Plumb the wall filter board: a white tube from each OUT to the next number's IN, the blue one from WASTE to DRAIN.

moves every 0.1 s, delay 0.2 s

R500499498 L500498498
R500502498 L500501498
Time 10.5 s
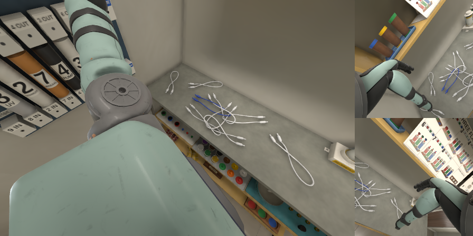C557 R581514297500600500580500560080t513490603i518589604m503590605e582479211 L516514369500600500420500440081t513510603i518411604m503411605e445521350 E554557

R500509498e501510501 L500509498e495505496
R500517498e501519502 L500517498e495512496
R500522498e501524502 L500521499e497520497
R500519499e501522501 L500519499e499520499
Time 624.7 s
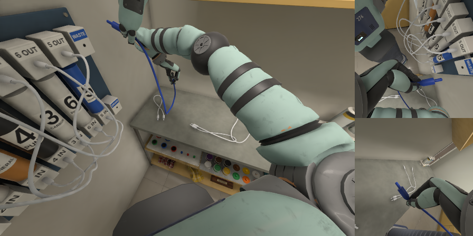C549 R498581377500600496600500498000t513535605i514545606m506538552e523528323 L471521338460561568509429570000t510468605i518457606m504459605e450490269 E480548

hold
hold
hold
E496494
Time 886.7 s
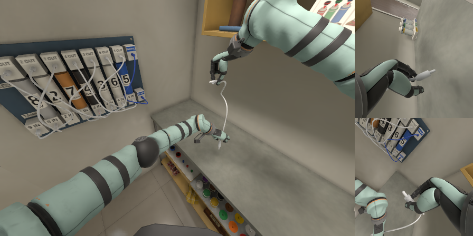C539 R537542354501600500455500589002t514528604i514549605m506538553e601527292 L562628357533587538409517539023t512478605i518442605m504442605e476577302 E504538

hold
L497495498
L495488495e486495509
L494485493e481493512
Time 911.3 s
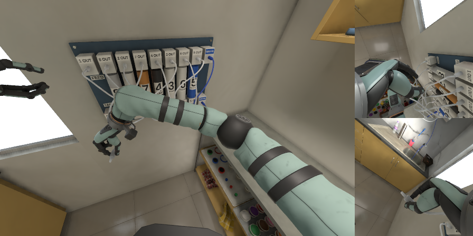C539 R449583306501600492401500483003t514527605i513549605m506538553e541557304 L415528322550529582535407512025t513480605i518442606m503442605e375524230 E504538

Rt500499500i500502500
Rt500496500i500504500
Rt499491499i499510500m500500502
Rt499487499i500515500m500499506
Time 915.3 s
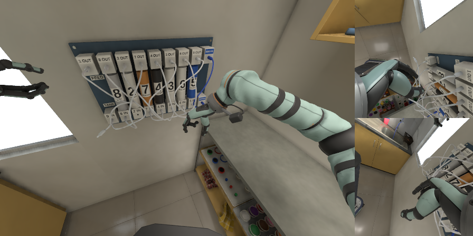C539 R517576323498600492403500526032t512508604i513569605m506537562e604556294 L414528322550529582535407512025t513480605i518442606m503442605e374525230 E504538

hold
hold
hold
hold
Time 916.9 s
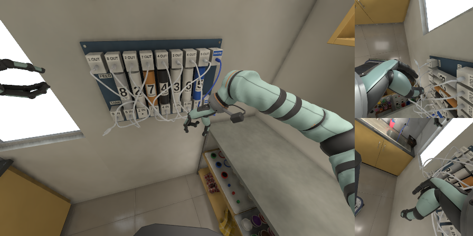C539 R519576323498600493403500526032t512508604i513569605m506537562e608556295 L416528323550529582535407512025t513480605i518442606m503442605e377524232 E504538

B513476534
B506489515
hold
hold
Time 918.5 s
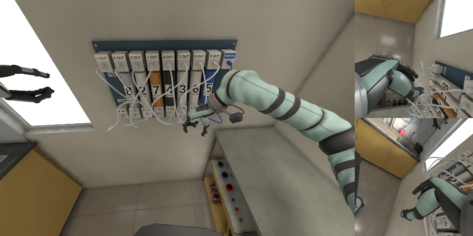C539 R517576323498600493403500526032t512508604i513569605m506537562e605556295 L415533324542533585529407523025t513480605i518442606m503442605e375524234 E504538

L505522505488482494500
L505522505488483493500
L505523506488483493500
L505523507488482494500
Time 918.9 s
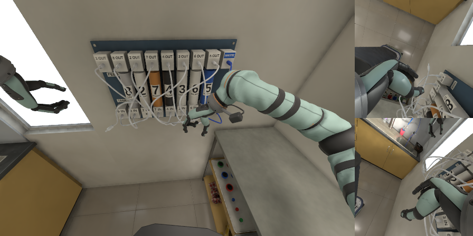C539 R517576323498600492403500526032t512508604i513569605m506537562e604556294 L417544327522547586510412546025t513480605i518442606m503442605e374524243 E504538

L506523507488482494500
L506522507488483493500
L505523507488483493500
L505524508488481494500
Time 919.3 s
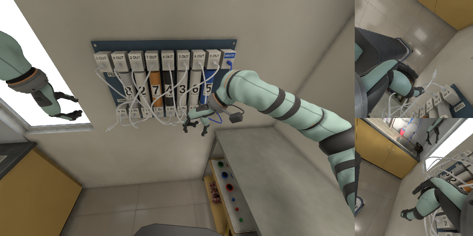C539 R517576323498600492403500526032t512508604i513569605m506537562e604556294 L418555331504561579486422561025t513480605i518442606m503442605e375526254 E504538

L505526509487480493500
L506527510488482493500
L507526512489484494500e507509523
L507523514492487496500
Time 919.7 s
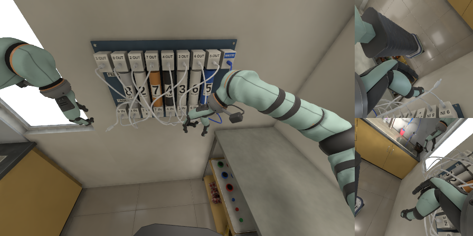C539 R517576323498600492403500526032t512508604i513569605m506537562e604556294 L419568334491576565460438567025t513480605i518442606m503442605e376530264 E504538

L507521516495491497500
L507521518497496498500
L507521521
L505522521
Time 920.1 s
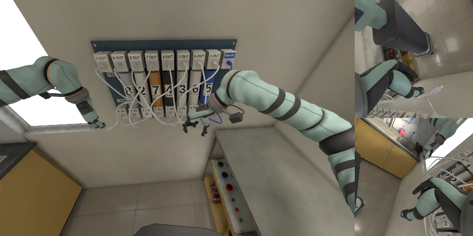C539 R517576323498600492403500526032t512508604i513569605m506537562e604556294 L422580341485585551442450565025t513480605i518442606m503442605e379535274 E504538

L503522518
L500519513501500500500
L498515509
L499509505
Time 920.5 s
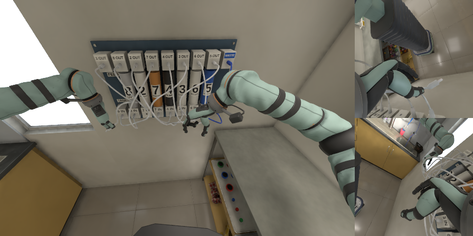C539 R517576322498600492403500526032t512508604i513569605m506537562e604556294 L424591351485585550441452565025t513480605i518442606m503442605e384541283 E504538

L500504502
L500501500
L500500500
hold
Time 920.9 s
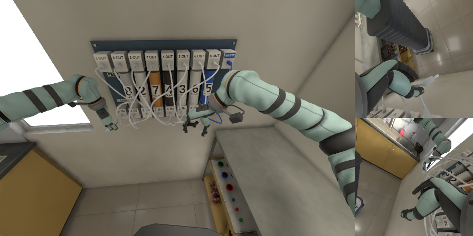C539 R517576322498600492403500526032t512508604i513569605m506537562e604556294 L423596353485585550441451565025t513480605i518442606m503442605e384543284 E504538

hold
hold
L500502501
L500506503
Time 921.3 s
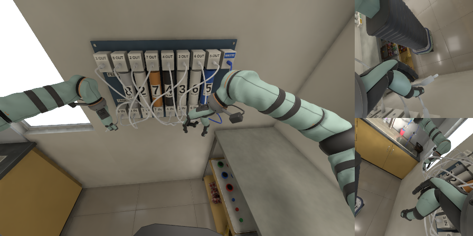C539 R517576322498600492403500526032t512508604i513569605m506537562e604556294 L423596354485585551441451565025t513480605i518442606m503442605e384543284 E504538

L500508504
L500508504
L499504502501500500500
hold
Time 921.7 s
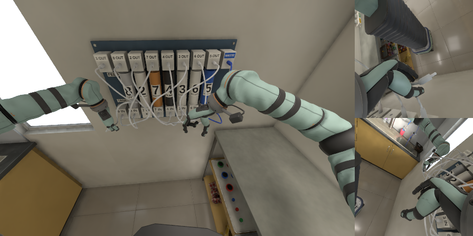C539 R517576322498600492403500526032t512508604i513569605m506537562e604556294 L422599356485585551441451565025t513480605i518442606m503442605e385545286 E504538

hold
Lt500497500i500504500m500503500
L501498499t500494500i500506500m500505500
Li500506500m500505500
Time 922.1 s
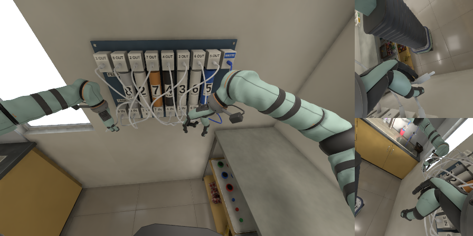C539 R517576322498600492403500526032t512508604i513569605m506537562e604556294 L422600356485585551441451564025t513480605i518442606m503442605e385545286 E504538

Lt500495500i500506500m500505500
Lt500495500i500506500m500505500
Lt500495500i500506500m500505500
Lt500495500i500507500m500505500
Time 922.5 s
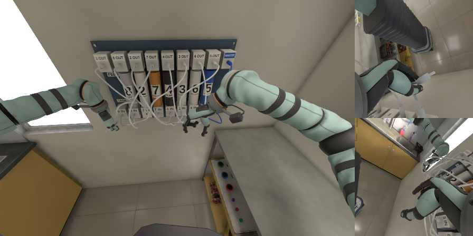C539 R517576322498600492403500526032t512508604i513569605m506537562e604556294 L422600356485585551441451564012t513473605i518449606m503448605e385545286 E504538

Lt500500499i500501499m500505500
Lm500506500
Lt501494498i500506498m500501499
Lt501486496i499511497m500501498
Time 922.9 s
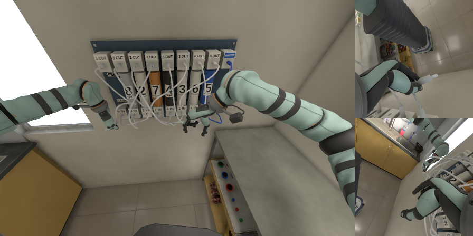C539 R517576322498600492403500526032t512508604i513569605m506537562e604556294 L422600356485585551441451564007t512472605i518452606m503454606e385545286 E504538

Lt502481494i499515495m500502497
Lt502484494i499512495m500504498
Lt502487495
Lt501502502i499500501m500501502
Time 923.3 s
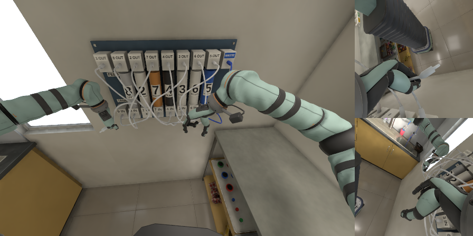C539 R517576322498600492403500526032t512508604i513569605m506537562e604556294 L422600356485585551441451564000t512464602i518459605m503457603e385545286 E504538

Lt501502503i498500501m500502502
Lt501501502i498503499m500503501
Lt501496500m500505500
Lt501494500i499503499m501502500
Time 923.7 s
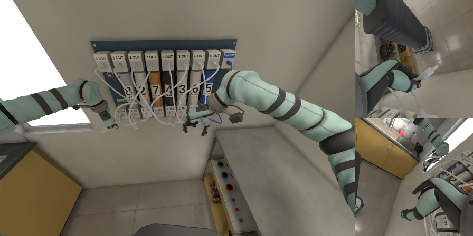C539 R517576322498600492403500526032t512508604i513569605m506537562e604556294 L422600356485585551441451564000t512465605i519458606m503458605e385545286 E504538

Lt502490497i499506498m501503499
Lt502483494i498511495m501505497
Lt503477491i497515493m501508496
hold
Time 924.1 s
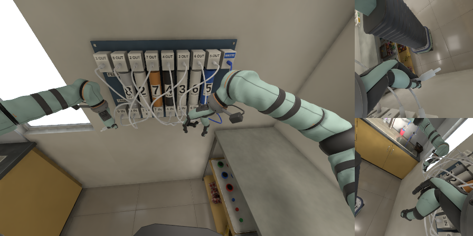C539 R517576322498600492403500526032t512508604i513569605m506537562e604556294 L422600356485585551441451564000t512465606i518459605m504460606e385545286 E504538

hold
hold
hold
hold
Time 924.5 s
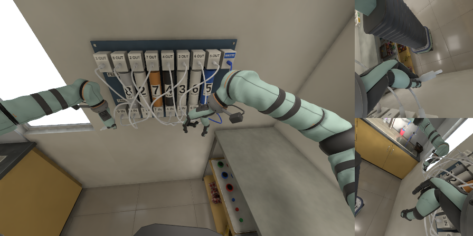C539 R517576322498600492403500526032t512508604i513569605m506537562e604556294 L422600356485585551441451564000t513464605i519460605m506462605e385545286 E504538

Lt501481493i497511495m498505497
Lt500493497i498502499m498497499
Lt500509499i499489500m498486500
Lt500515499i501485500m500483501
Lt501516499i501483500m499486500
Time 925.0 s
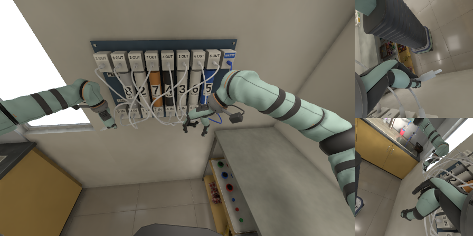C539 R517576322498600492403500526032t512508604i513569605m506537562e604556294 L422600356485585551441451564000t512464605i518459605m504461605e385545286 E504538

Lt500510500i500489500m500491500
Li499496500
hold
Lm500499500
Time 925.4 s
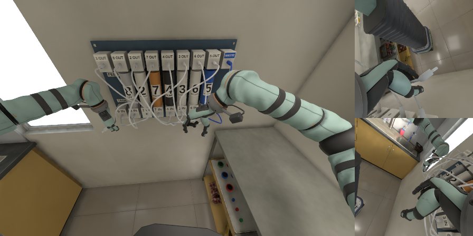C539 R517576322498600492403500526032t512508604i513569605m506537562e604556294 L422600356485585551441451564022t513478604i519442605m504444605e385545286 E504538

hold
L501495497
L502489493
L503487492
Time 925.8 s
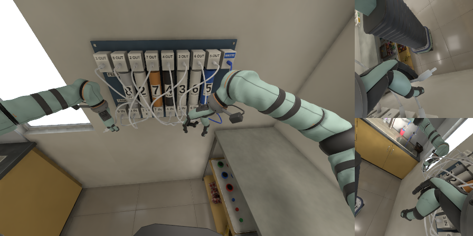C539 R517576322498600492403500526032t512508604i513569605m506537562e604556294 L422600356485585551441451564025t513480605i517442605m504442605e385545286 E504538

L502492494
hold
hold
hold
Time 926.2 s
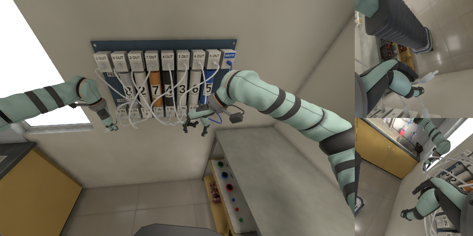C539 R517576322498600492403500526032t512508604i513569605m506537562e604556294 L423597354485585551441451564025t513480605i517442605m504442605e384544284 E504538

hold
L501498499
hold
hold
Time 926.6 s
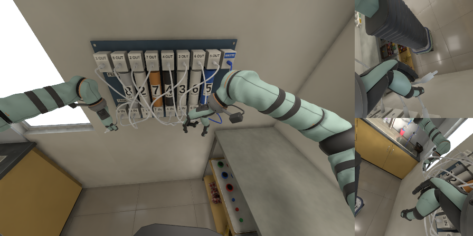C539 R517576322498600492403500526032t512508604i513569605m506537562e604556294 L423597354485585551441451564025t513480605i517442605m504442605e384544284 E504538

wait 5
L500500497498498500500
L499501496497495499500
L499504499498496499500
L499506502
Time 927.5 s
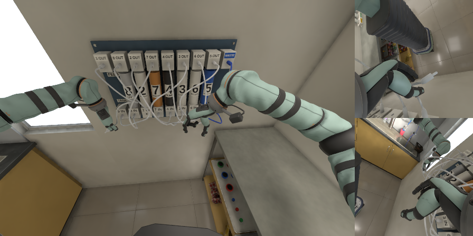C539 R517576322498600492403500526032t512508604i513569605m506537562e604556294 L422597354484586549440452564025t513480605i517442605m504442605e385544285 E504538

L500504502
hold
hold
Lt500496500i500502500m500503500
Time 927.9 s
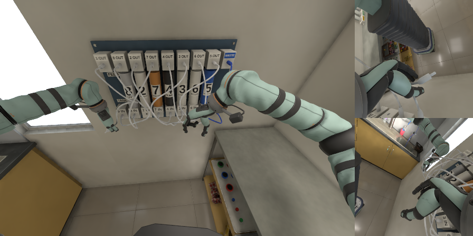C539 R517576322498600492403500526032t512508604i513569605m506537562e604556294 L422600355484586548438454563025t513480605i517442605m504442605e385545285 E504538

Lt500494500i500504500m500505500
Lt500494500i500504500
Lt500495500i500504500m500505500
Lt500495500i500505500m500505500
Lt500495500m500505500
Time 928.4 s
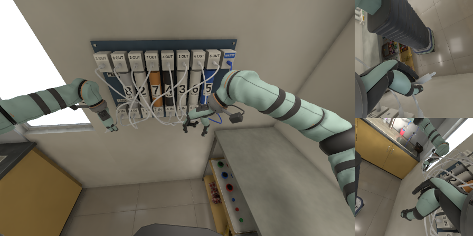C539 R517576322498600492403500526032t512508604i513569605m506537562e604556294 L422600355484586548438454563015t513474605i517446605m504446605e385545285 E504538

Lt500495500i500505500m500505500
Lt500494500i500505500m500505500
Lt500499500i501500500m500505500
Li500499499m500506499
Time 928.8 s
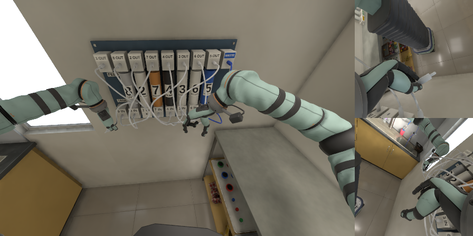C539 R517576322498600492403500526032t512508604i513569605m506537562e604556294 L422600354484586548438454563006t513470605i518450606m504452606e385545285 E504538

Lm500507499
Lt500499499m500507499
Li500499500m500506499
Lt500490497i500502499m500502498
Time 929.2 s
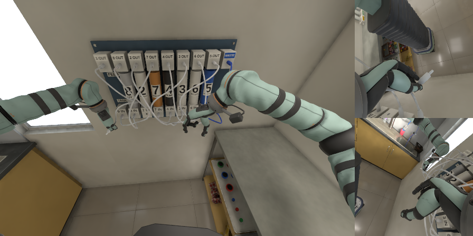C539 R517576322498600492403500526032t512508604i513569605m506537562e604556294 L422600355484586548438453563006t513471606i518450605m504457606e385545285 E504538

Lt501486496i500504499m500501498
Lt501488497
hold
hold
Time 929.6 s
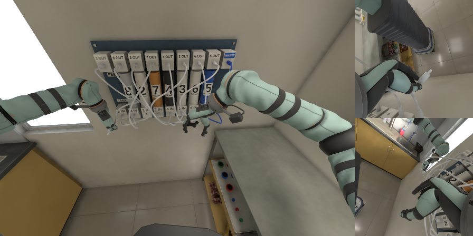C539 R517576322498600492403500526032t512508604i513569605m506537562e604556294 L422600354484586548438453563003t513469605i518450605m503457606e385545285 E504538

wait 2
Li500503499m500503498
Lt500497499i500500499m500498499
Lt500506499i500495500m500490499
Lt500511500i500493501m500487500
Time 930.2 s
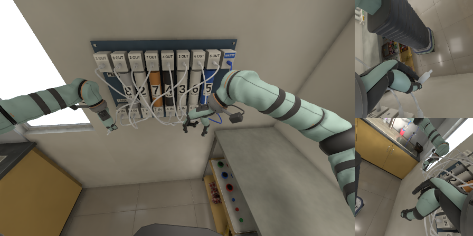C539 R517576322498600492403500526032t512508604i513569605m506537562e604556294 L422600354484586548438454563003t513469605i518450605m503456606e385545285 E504538

Lt500512500i500493501m500488500
Lt500507500i500496500m500493500
hold
hold
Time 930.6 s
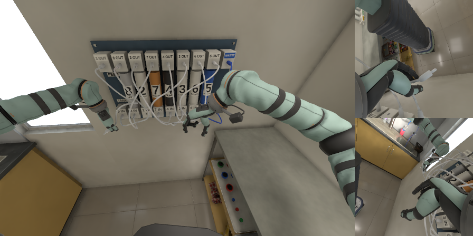C539 R517576322498600492403500526032t512508604i513569605m506537562e604556294 L422600355484586548438454563023t513478605i518442606m503443605e385545285 E504538

L501496497
L502490494
L503486492500500499500m500501500
L503490494
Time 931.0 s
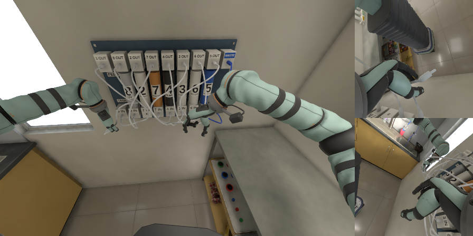C539 R517576322498600492403500526032t512508604i513569605m506537562e604556294 L422599354484586548438454563025t513479604i518442605m503441605e385545285 E504538

L501496497
hold
hold
hold
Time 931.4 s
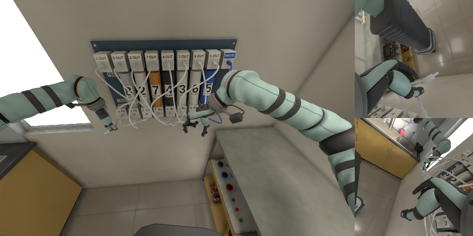C539 R517576323498600492403500526032t512508604i513569605m506537562e604556294 L422596352485586548437454563025t513479604i518442605m503442605e384543284 E504538

hold
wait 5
L501499499
L500502500500499500500
L499506501499498500500
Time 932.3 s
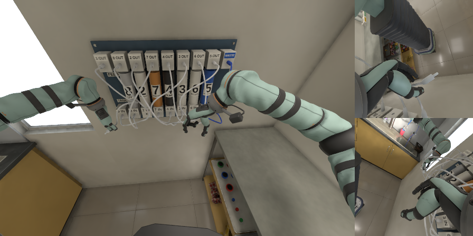C539 R517576322498600492403500526032t512508604i513569605m506537562e604556294 L422596352485587548437454563025t513479604i518442605m503442605e384543284 E504538

L499508502499498499500
L500507502499498499500
L500503500
L500500499
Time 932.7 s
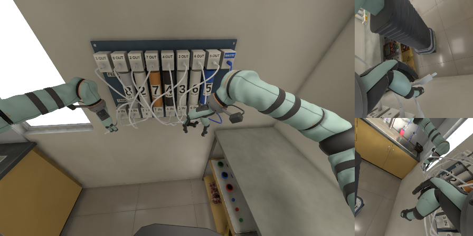C539 R517576322498600492403500526032t512508604i513569605m506537562e604556294 L422599353484587546436455562025t513479604i518442605m503442605e384545285 E504538

hold
Lt500498500i500502500m500502500
Lt500496500i500504500m500505500
Lt500496500
Lt500496500i500504500m500505500
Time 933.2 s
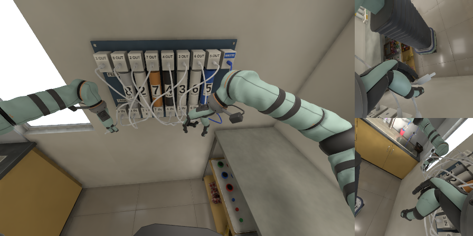C539 R517576322498600492403500526032t512508604i513569605m506537562e604556294 L422600354484588546435456562024t513479604i518442605m503443605e385546285 E504538

Lt500496500i500504500m500505500
Li500504500m500505500
Lt500496500i500504500m500505500
Lt500496500i500504500m500505500
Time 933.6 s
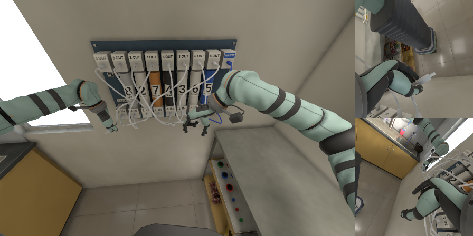C539 R517576322498600492403500526032t512508604i513569605m506537562e604556294 L422600354484588546435456562014t513474604i518447605m503449605e385546285 E504538

Lt500496500i500504500m500505500
Lt500501500i500502500m500505500
Li500499500m500506500
Lm500507500
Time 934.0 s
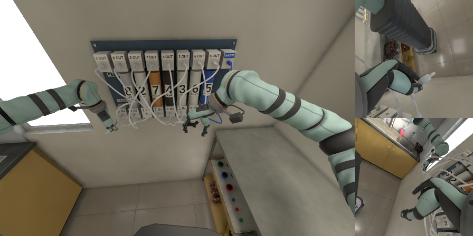C539 R517576322498600492403500526032t512508604i513569605m506537562e604556294 L422600354484588546435456562007t513472605i518451605m503454606e385546285 E504538

Lt500496499i500501500m501502499
Lt500490497i499506498m501502497
hold
Lm500503498
